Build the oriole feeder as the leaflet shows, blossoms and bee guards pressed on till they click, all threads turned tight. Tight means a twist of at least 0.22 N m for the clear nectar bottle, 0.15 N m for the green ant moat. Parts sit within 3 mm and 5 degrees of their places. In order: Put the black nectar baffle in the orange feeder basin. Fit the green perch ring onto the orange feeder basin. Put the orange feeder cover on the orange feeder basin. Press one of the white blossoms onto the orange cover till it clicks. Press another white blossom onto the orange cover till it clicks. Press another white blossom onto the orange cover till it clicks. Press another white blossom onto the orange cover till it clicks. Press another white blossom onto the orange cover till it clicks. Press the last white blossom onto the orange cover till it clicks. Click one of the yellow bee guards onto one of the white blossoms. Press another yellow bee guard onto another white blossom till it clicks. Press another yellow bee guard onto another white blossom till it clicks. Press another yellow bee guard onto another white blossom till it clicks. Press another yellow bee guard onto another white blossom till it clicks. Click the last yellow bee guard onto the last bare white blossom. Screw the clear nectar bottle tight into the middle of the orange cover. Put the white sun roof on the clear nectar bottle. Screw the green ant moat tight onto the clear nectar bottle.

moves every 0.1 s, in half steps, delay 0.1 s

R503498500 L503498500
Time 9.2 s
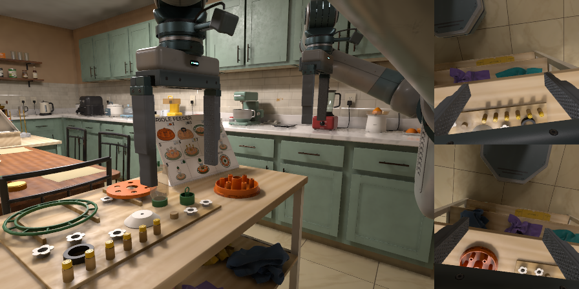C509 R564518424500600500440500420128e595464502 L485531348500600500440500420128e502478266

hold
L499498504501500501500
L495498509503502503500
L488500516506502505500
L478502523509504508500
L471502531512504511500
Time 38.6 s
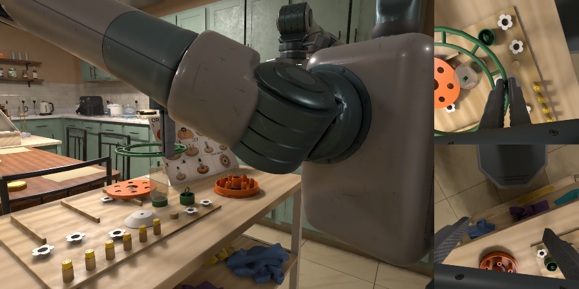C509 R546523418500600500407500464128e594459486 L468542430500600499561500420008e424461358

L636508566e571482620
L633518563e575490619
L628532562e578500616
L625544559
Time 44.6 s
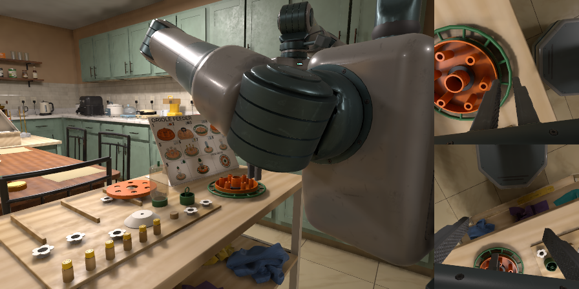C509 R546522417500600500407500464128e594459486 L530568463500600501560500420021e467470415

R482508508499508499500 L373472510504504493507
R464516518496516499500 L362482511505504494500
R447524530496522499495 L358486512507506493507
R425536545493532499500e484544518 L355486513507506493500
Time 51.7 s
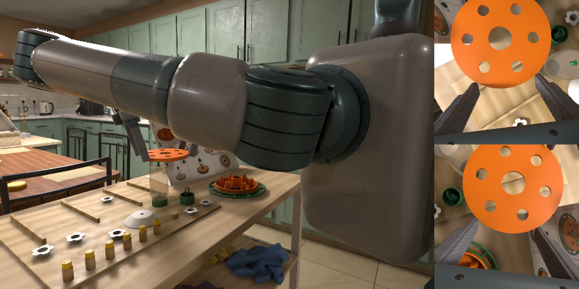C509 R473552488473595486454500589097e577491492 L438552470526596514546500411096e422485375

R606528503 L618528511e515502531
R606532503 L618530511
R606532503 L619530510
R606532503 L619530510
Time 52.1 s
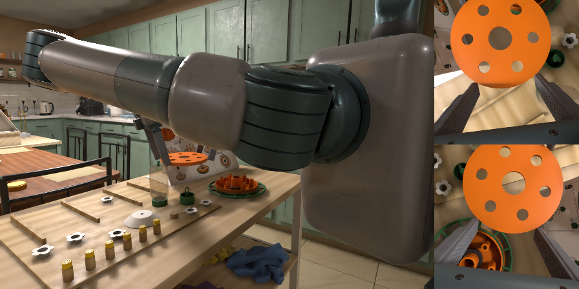C509 R490557489473595486454500589097e594493498 L455557472526596514546500411096e424485378

R606532503 L618530511
R603530503499502501500e601516509 L618530511
R605532502 L618530511
R605530502 L618532511
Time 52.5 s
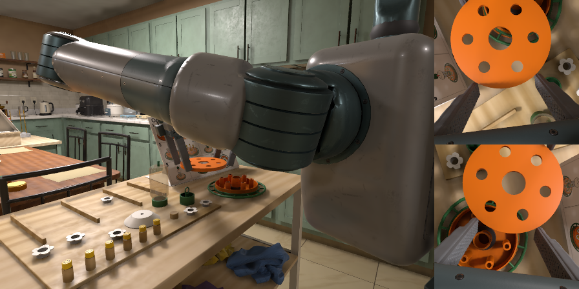C509 R507562491473595486455500589097e611496500 L472562473526596513546500411096e427485384

R602530502 L616532510e538506557
R599532502 L612532509503502497500
R586532501 L601530509
R572530499 L587528507
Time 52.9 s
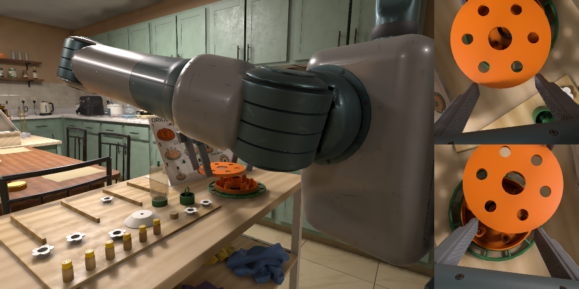C509 R524568492473595487455500589097e628499500 L489567474526596513546500411096e433485391

R551524498 L565524506
R532518497 L547520502
R515512495 L531512502
hold
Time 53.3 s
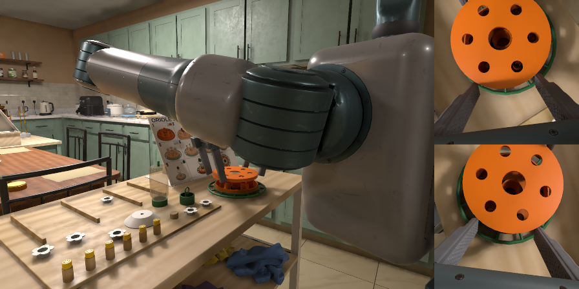C509 R535572493473595486455500589097e638502498 L500572475526596514546500411096e437486397

R498500493
hold
hold
hold
L507498501
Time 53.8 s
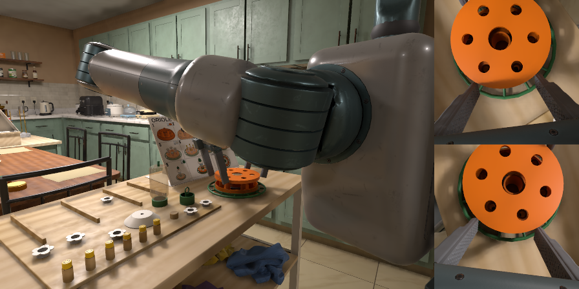C509 R536573493473595487455500589097e639502498 L501573475526596513545500411096e437486398

R491498495499498501500
R490500496 L506500500501498499500
R490502496499496501500 L507502498
R491506495 L507506498
R493510493 L507512498
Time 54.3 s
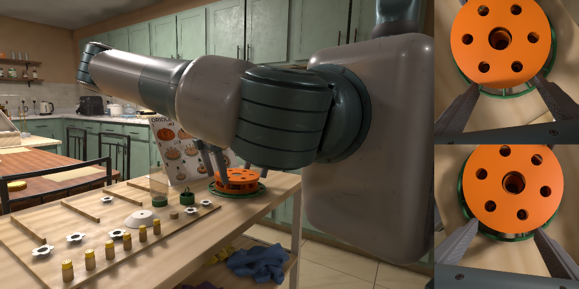C509 R536574493474595486454500589097e638502498 L501574475526596514547500412096e437486398

R493514493 L508516500
R493516493 L508516500
R493514493 L507514501
R493510493 L507512501
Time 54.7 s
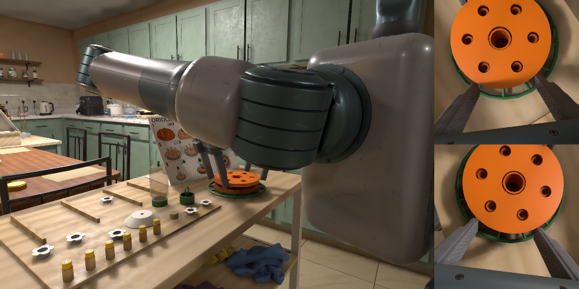C509 R536577493474596486454500589097e638504499 L501576475526596514547500412096e437488398

R493506493
hold
L508500500
L508498500501500496500
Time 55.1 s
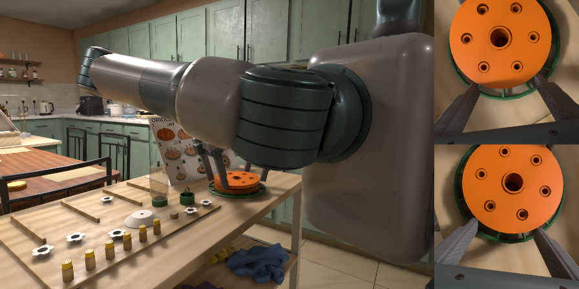C509 R536577493473595486454500589098e638504499 L501578475526596514547500412096e437489398

hold
hold
R495496493 L508492500
R495490493 L508486500
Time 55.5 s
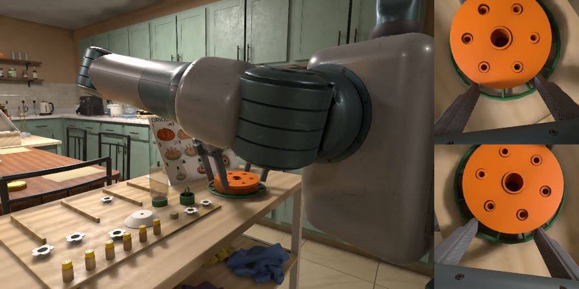C509 R536578493473595486454500589098e638505499 L501578475526595514547500412095e437489398

R495482493 L507478501
R494474495 L506474500
R494476495 L506478500
hold
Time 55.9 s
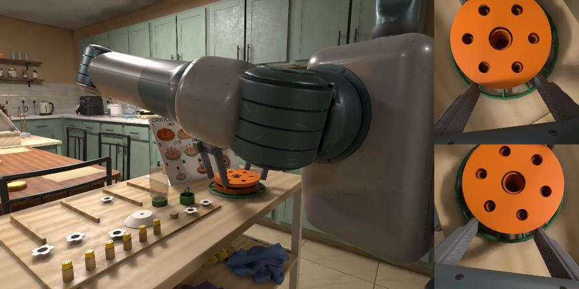C509 R536575493474595486454500589098e638504499 L501575475526595514547500412095e437488398

hold
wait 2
R494496492 L507496498501502499500
L506496497501504499500
R494498489500502503500 L506498497
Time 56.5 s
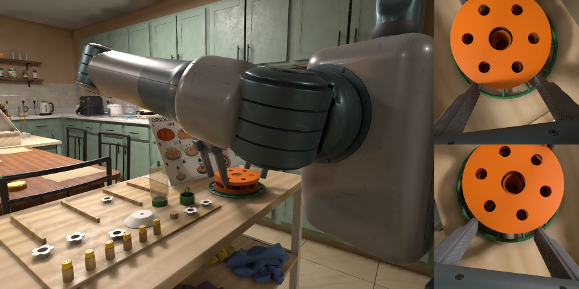C509 R536574493474595486454500589098e638503499 L501574475526595514547500412095e437487398

R494500489 L506502497
R494506489 L506508497
R494510492 L504512498
R493514493 L506516500
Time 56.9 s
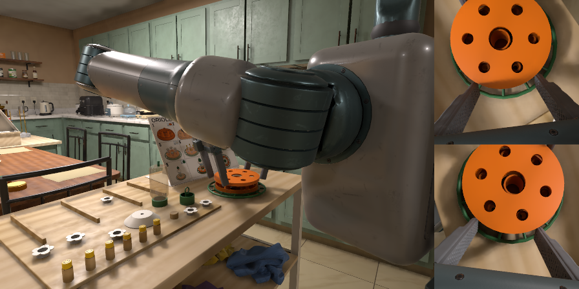C509 R536575492474595486455500589098e638503498 L501575475526596514546500411095e437487398

R494514495 L506516500e502510504
R494510495
hold
R494506495
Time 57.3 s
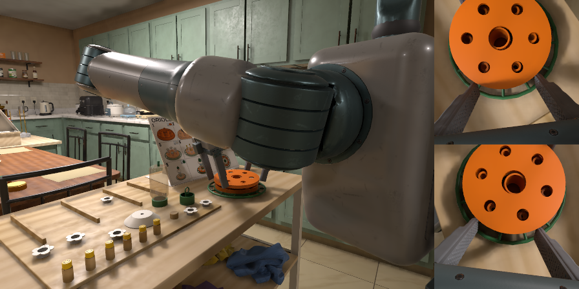C509 R536577492473595486455500589097e638505499 L501577475526595514546500411096e437488398

hold
hold
hold
R496494496 L506500500
R496488496 L506494500
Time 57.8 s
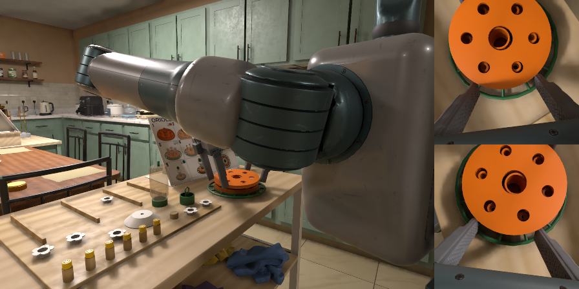C509 R535578492473595486454500589097e638505499 L501577475527595514546500411096e437488398

R496478496 L506484500
R496472496 L506476500501502499500
R496476496e497486500
L506484497
